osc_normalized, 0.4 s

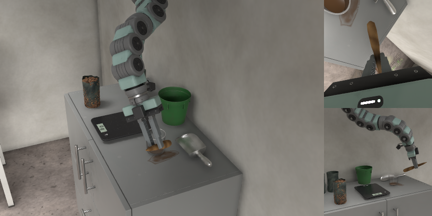R 522 -2 142, 47 17 -86, 53 73 43, 17. Camera 1410 -416 850, -78 38 -51, 43 90 2

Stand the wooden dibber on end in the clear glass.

[-0.074, 0.100, 0.139, -0.118, -0.283, 0.349, 1.00]
